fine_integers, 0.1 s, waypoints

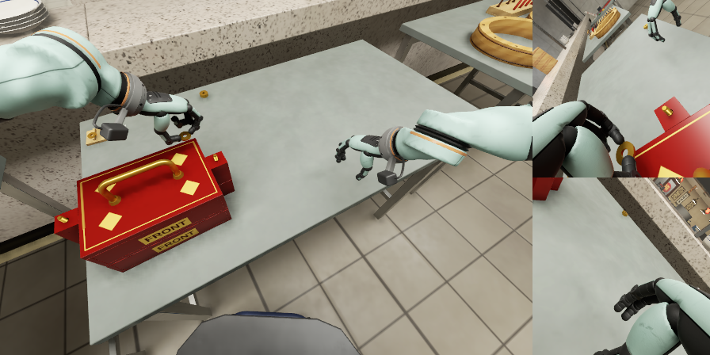R 511 -179 67, 0 0 -100, 85 53 0, 48, tips 13 9 105, 20 70 105, 5 69 105. L 509 184 156, 1 -1 -100, -70 71 -1, 9, tips 15 -23 91, 15 -53 92, 5 -37 56. Base. Camera 202 4 472, 56 3 -83, 4 -100 -1
51064,-17884,6683,15196,27487,58,4794,1293,889,10472,2022,6955,10510,522,6931,10536,50920,18420,15613,-11867,29003,-146,938,1453,-2302,9080,1477,-5325,9239,521,-3675,5566,0,0,0

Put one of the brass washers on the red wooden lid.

51062,-17848,6668,15264,27455,60,4722,1307,1013,10467,1951,6932,10510,518,6856,10538,48323,13332,14386,-8951,30136,-177,0,1406,-2507,8947,1527,-4820,9015,519,-3677,5556,-12,42,-15
